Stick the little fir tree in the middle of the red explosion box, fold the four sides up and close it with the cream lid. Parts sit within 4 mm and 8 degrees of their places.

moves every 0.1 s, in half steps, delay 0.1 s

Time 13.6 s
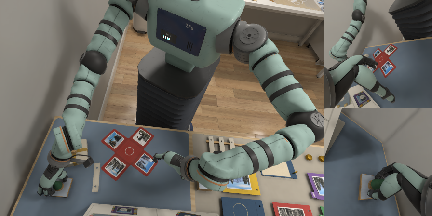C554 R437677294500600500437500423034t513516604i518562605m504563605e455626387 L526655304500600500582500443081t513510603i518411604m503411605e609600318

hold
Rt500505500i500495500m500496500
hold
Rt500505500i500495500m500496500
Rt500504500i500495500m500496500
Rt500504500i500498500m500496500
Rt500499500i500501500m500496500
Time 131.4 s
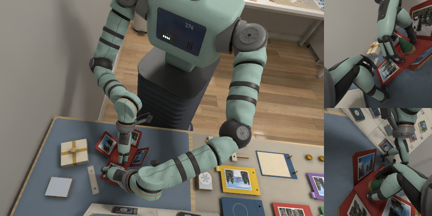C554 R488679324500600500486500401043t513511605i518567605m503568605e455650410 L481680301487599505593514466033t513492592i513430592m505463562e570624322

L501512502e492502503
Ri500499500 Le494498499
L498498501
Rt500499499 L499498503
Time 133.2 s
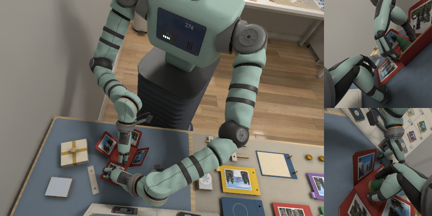C554 R488679324500600500486499401044t512511604i518567606m504568606e455650411 L481681302471595510589530467033t512492592i513429592m505463562e572629325

Ri500502500 L493498505
Ri500503500 L497494502
L499490503
L499486503
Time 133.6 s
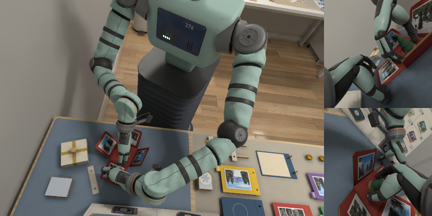C554 R488679324500600500486499401044t513511604i518567606m504568605e455651411 L480680302472595510589530467034t513492592i513429592m505463562e572629325

L499482506
Rm499500500 L500480507
L500478507
R501502502 L502478506
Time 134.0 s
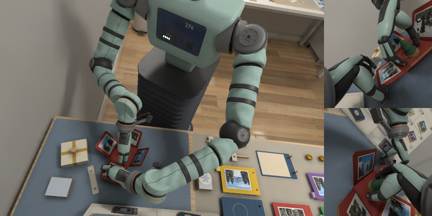C554 R488679324500600500486500401044t513511604i517568605m503567605e455651411 L480677303471595510589531467034t513493592i513429592m505463562e574628324

L501480509t500499500
L502482511
L503484508
Ri501502499 L502490503501502502500
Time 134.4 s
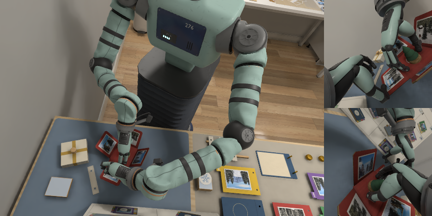C554 R488679324500600500486500401044t513511604i517568605m503567605e455650411 L480674304471595510589530467033t513492592i513429592m505463562e576627323

Rm500501500
L499498503500500500500
Ri500499501
hold
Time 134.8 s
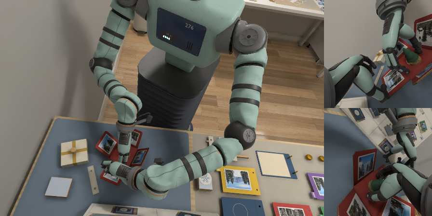C554 R488680324500600500486500401045t513511604i518570605m503567605e455650411 L480673304471595511589531467033t513492592i513429592m505463562e576627323

R501500502t500500501 L497500502498500497500
R501496502i500498500m501501501 L482508503494502485500
R501492504 L474516501491502477500
R503494508m500499500 L476520500491502480500
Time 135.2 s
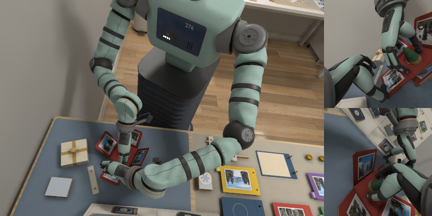C554 R488679324500600500486500401045t513511605i518568605m504568606e455651411 L478675304478597508591524465033t513492592i513429592m505463562e570624322

R505496511 L482518503493500486500
L492518503497500492500
L499516503
Rt500500499 L502514503
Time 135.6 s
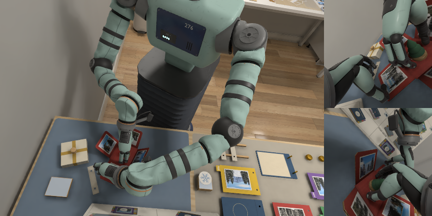C554 R489679326500600500486500401044t513511605i518568605m503567605e455651411 L475680304487599505592514464033t513492592i513429592m505463562e564624324

L502510503
L501504502
Le494496499
hold
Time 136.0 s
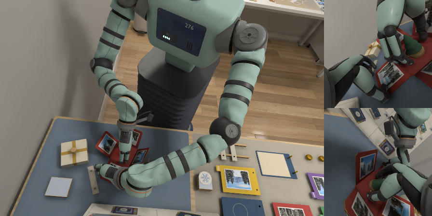C554 R489679326500600500486500401044t513511604i518568605m503567605e455651411 L475682304487599505592514464033t513491592i513429592m505463562e564624324

Lt500501500
hold
Rt500505500i500495500m500495500
Lt499501501
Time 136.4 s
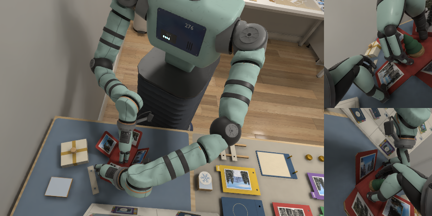C554 R489679325500600500486500401044t513511604i518567605m503567605e455651411 L475682304487599505592514464033t513492591i513429592m505463562e564624324

Rt500505500i500495500m500495500
Rt500504500i500495500m500495500
Rt500504500i500495500m500495500
Ri500495500m500495500
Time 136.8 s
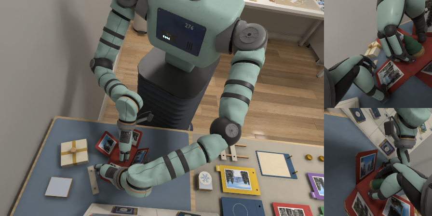C554 R489679326500600500486500401030t513517604i518560605m503560605e455651411 L475682304487599505592514464033t513492592i513429592m505463562e564624324

Rt500503500i500495500m500495500
Rt500504500i500495500m500495500 Lt499502501
Ri500495500m500495500
Rt499499500i500494500m500499500
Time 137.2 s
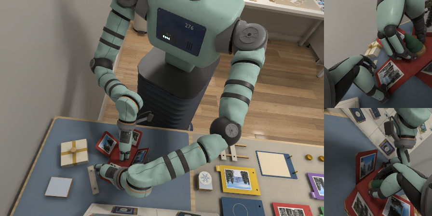C554 R489679326500600500486500401023t513520604i518555606m503555606e455651411 L475682304487599505592514464033t513492592i513429592m505463562e564624324

Rt500503499i499498499m500498499
Rt500507498i499496498
R499494503t500507499i499498499
R499484503t500504499i500498499
R498470501
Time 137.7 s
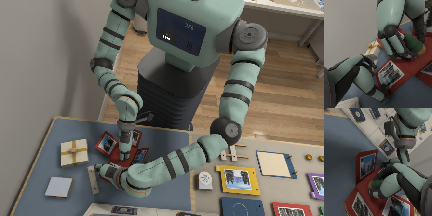C554 R489678326500600500486500401022t513520604i517554605m503555606e455651411 L475682304487599505592514464033t513492592i513429592m505463562e564624324

R497458502
R497450502t500504500
R495446503
R495462503
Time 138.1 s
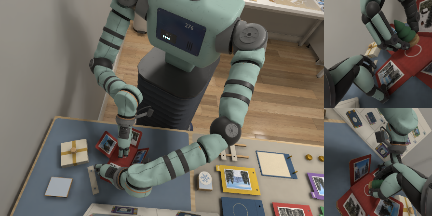C554 R488669326500600500486500401022t513520604i518554605m503555605e455650409 L475682304487599505592514464033t513492592i513429592m505463562e564624324

R495502503
R494532502
R494542502 Lt498502501
R497538502e491502511
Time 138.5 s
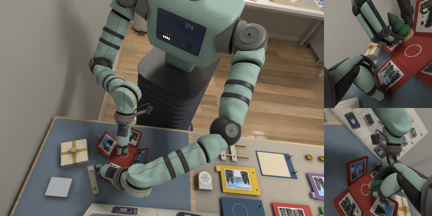C554 R487670326500600500486500401022t513520605i518554605m503555605e454650410 L475682304487599505592514464033t513492592i513429592m505463562e564624324

R499526503
R499516503 Lt499502501
hold
hold
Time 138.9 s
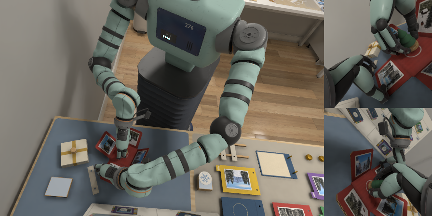C554 R486677326500600500486500401022t513520605i518554605m503555605e453651412 L475681304487599505592514464033t512492592i513429592m505463562e564623324

hold
R501500497t500505499i500497500
R501504494t500506499m500497499
R501504497 Lt500502501
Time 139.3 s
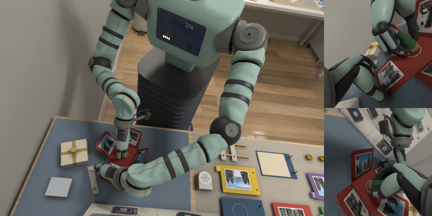C554 R486677326500600500486500401022t513520604i518554605m503555605e454651412 L475681304487599505592514464033t512492592i513429592m505463562e564623324

R501504502
R501504502i500496499
R501504502
R501506502
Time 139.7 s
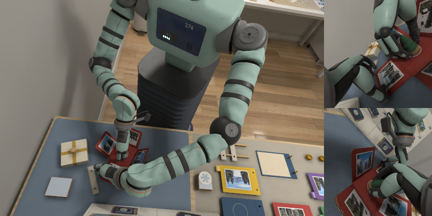C554 R487679326500600500486500401021t513520604i518554606m503555605e454651412 L475681304487599505592514464033t512492592i513429592m505463562e564623324

R501506502
Rt501507499
Rt501506499i499497499
Lt501501500
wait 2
R499506503 L501492502
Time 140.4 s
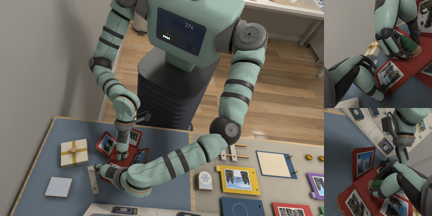C554 R487679325500600500486500401021t513520604i517554605m503554605e454651412 L475682304487599505592514464033t512492592i513429592m505463562e563624324

R499508503 L501482502
L499476503
L499478503t500499500
L501484502
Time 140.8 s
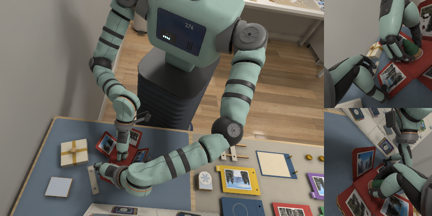C554 R487679325500600500486500401022t513520604i518554605m503554605e454651412 L475678304487599505592514464034t513493592i513429592m505463562e565622323

Rt500509498i500496499
hold
hold
R499500503
R498496501
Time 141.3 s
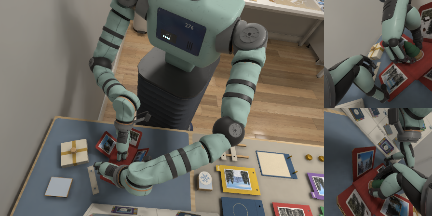C554 R487679326500600500486500401021t513521604i518554605m503555605e454651412 L475677304487599505592514464033t513492592i513429592m505463562e565622323

R498492501
R499488503
hold
R502494503
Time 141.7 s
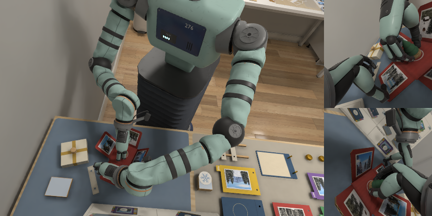C554 R486678325500600500486500401021t513521604i518554605m503555605e454651412 L475677304487599505592514464033t513492592i513429592m505463562e565622322

hold
hold
R500468500
R500438500
R501428502t501507499
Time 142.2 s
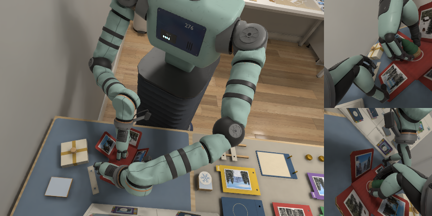C554 R486673325500600500486500401021t513521604i518554605m503555605e454650410 L475677304487599505592514464033t513492592i513429592m505463562e565622322

R501430502t501506499
R501430502e491474472
R501442502e483470473
R498498501t500506499i500497499
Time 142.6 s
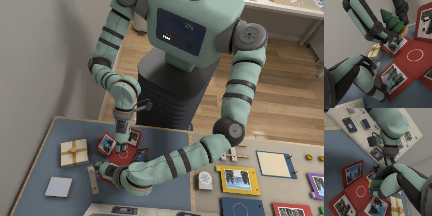C554 R487658325500600500486500401021t513521604i518554605m503555605e453645405 L475677304487599505592514464033t513492592i513429592m505463562e565622323

R500558500
R501584502
R501584504
R501560504
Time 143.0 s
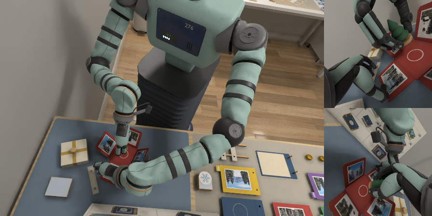C554 R487671325500600500486500401021t513521604i518554605m503555605e453649410 L475677304487599505592514464033t513492592i513429592m505463562e565622322

R499532503
R499516503
R501508502
R501506502
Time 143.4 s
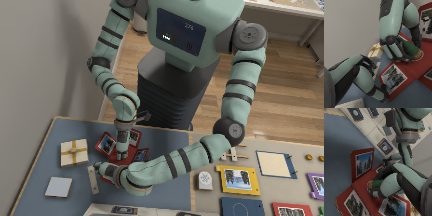C554 R486678325500600500486500401021t513521604i518554605m503555605e453650411 L475677304487599505592514464033t513492592i513429592m505463562e565622322

R501504502
R499502503
hold
hold
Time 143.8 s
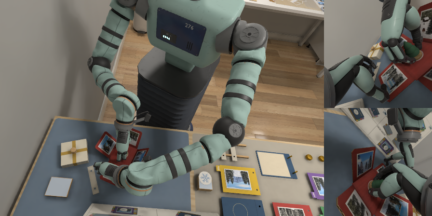C554 R487679325500600500486500401021t513520604i518554605m503555605e453650411 L475677304487599505592514464033t513492592i513429592m505463562e565622323

R501500502
R501496502
R501494502
R501492502
R499492503
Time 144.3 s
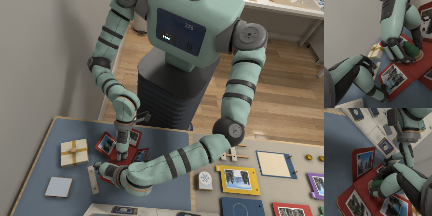C554 R487679325500600500486500401021t513520604i518554605m503555605e453650411 L475677304487599505592514464033t513492592i513429592m505463562e565622323

R499492503
hold
hold
hold
R503494501500496500500 L507496500500494500500
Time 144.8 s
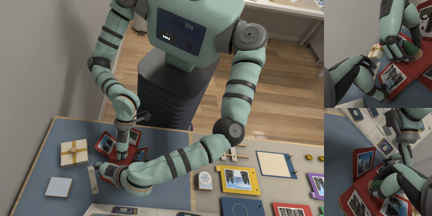C554 R487678325500600500486500401021t513520604i518554605m503555605e453650411 L475677304487599505592514464033t513492592i513429592m505463562e565622322

R503492501500492500500 L514496495500486500500
R504494499500486500500 L517494493498484501500
R509496499500482500500 L518494495500486500500
R509496499500480500500 L518496495500486500500
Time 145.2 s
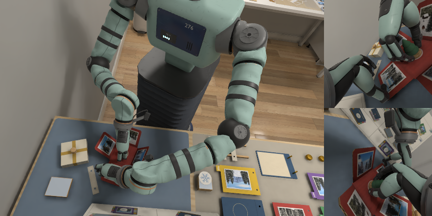C554 R487677325500600500494500400021t513520604i518554605m503555605e451649410 L478677302486599504595514473033t513492592i513429592m505463562e571621321

R506498498500480500500 L518496495500486500500
R504500499500484500500 L517496496500486500500
R503502501499490498500 L514496495500486500500
R501502502 L509494499500492500500
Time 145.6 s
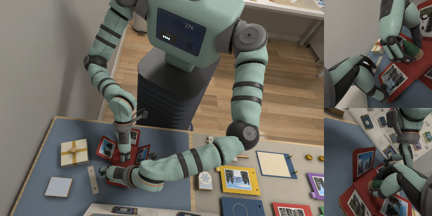C554 R489678324500600500507500400021t513520604i518554605m503555605e449647410 L481677301486599502598514484033t513492592i513429592m505463562e577620320

hold
R499500503 L501496502
hold
hold
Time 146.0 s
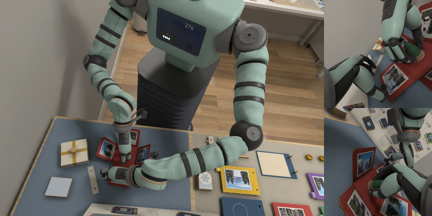C554 R489678324500600500508500400021t513520604i518554605m503555605e449647410 L482677300486599502598514486033t513492592i513429592m505463562e577620319

hold
Rt500503500i500499500m500499500
Rt500499500i500499500m500499500
Ri500501500m500501500
Rt500498500i500502500m500502500
Rt500498500i500503500m500503500
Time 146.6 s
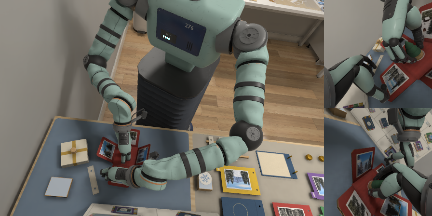C554 R489679324500600500508500400024t513519605i518554605m503555606e449647410 L482677300486599502598514486033t513492592i513429592m505463562e577620319

Rt500497500i500503500m500503500
Rt500493500i500509500m500509500
Rt500494500i500509500m500509500
Rt500496500i500507500
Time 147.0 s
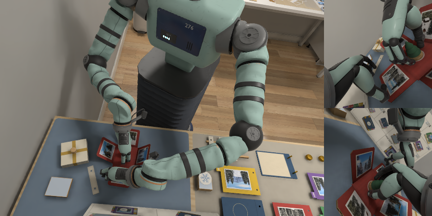C554 R489679324500600500508500400035t513514605i518561605m503562606e449647410 L482677300486599502598514486033t513492592i513429592m505463562e577620319

hold
hold
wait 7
R501490502
R501478502
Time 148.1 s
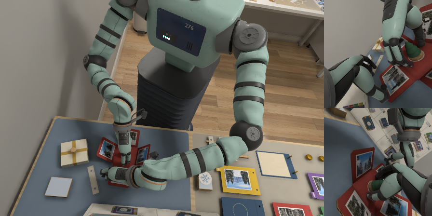C554 R489678324500600500508500400042t513512605i518566605m503567606e449647410 L482677300486599502598514486033t513492592i513429592m505463562e577620319

R501462502 L497502502499500498500
R499444503e489478481 L494510502498500494500
R500434507498502501500 L492514503499498491500
R504436517496508501500 L494516502498498494500
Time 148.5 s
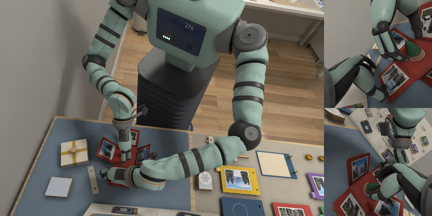C554 R489669324500600500507499400042t513512605i518566605m503567606e447644407 L481678300489599502598511486033t513492592i513429592m505463562e574620320

R512450528493514500500 L497514502
R520466540488520501500 L499510503499500498500
R517480535488518501500 L502506503
R508492519
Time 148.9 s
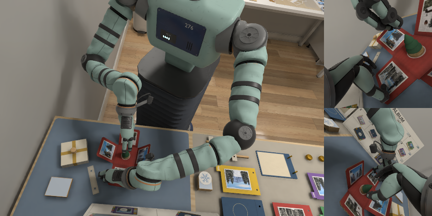C554 R492660330500600492496492400042t513512605i518566605m503567606e449647410 L481682300491600501599509486033t513492592i513429592m505463562e573621321

R502498506500502500500
L498500501t500501500
hold
hold
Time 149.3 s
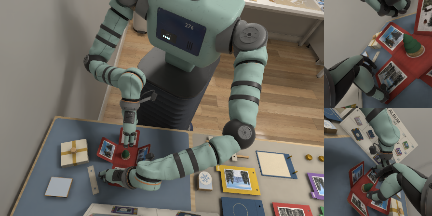C554 R492660331499600492494492401042t513512605i518566605m503567606e449648410 L481682300492600501599508486033t513492591i513429592m505463562e572621321

Ri499502500m501499499 Lt500501501
Rt500495500i499507501m501491496
Rt500487501i497515501m501478483
Rt500481499i496518499m501473468
Rt500483498i496515497m501481464
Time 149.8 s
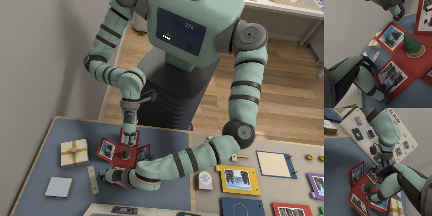C554 R492660331499600492494492401048t513503606i516578607m504550594e450648410 L481682300492600501599508486033t513492592i513429592m505463562e572621321

hold
Rm501499490
Rm501500496 Lt499501501
Rm500500498
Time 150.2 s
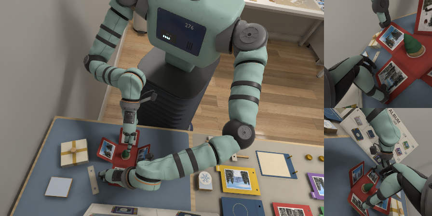C554 R492660331499600492494492401061t513490603i513589604m505537563e450648410 L481682300492600501599508486033t513492592i513429592m505463562e572621321

Ri500498501
R501498509497502499500t500505501i500490498
R504502519496504501500t500509500i500483490
R507504527496504501500t500512495i500485487
R505504528496504501500t500513488i500491489
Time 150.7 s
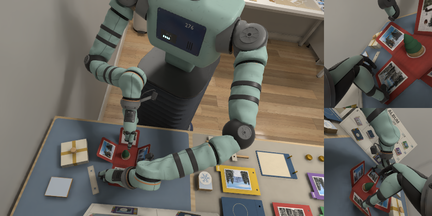C554 R493660334499599489492489401046t513497604i513573599m505537563e450650413 L481682300492600501599508486033t513492592i513429592m505463562e572621321

R505504528496504501500t500511488i500497496
R505506528496504501500t500507496i500498499
R505508525496504501500t500508501i501491498m500500498 Lt500501501
R505512521t500502498i500499500m501500500
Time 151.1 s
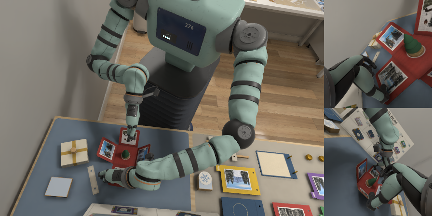C554 R493662339498599486489486402031t513509593i513568591m505537563e450652418 L481682300492600501599508486033t513492592i513429592m505463562e572621321

R505520514497502499500t500504497i500496499m500500499
R502528506t499498496i499505501m500500501
R500532500t500498498
R499532496e489496502
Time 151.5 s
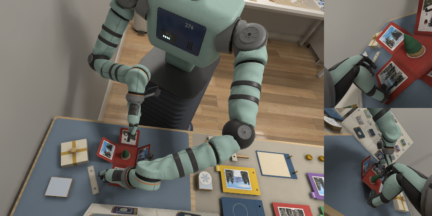C554 R494668342498599484488484402026t513512591i513566591m505537562e450655423 L481682300492600501599508486033t513492592i513429592m505463562e572621321

R499526484
R496518469
R496506466
R498492477
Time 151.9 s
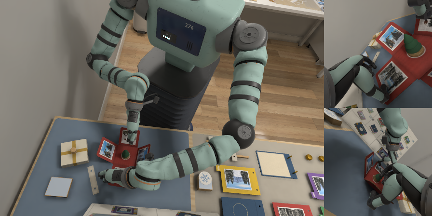C554 R493673337498599484488484402029t513511591i513568592m505537562e449653420 L481682300492600501599508486033t513492592i513429592m505463562e572621321

R499480484
R496470483
R497466482
R499466481
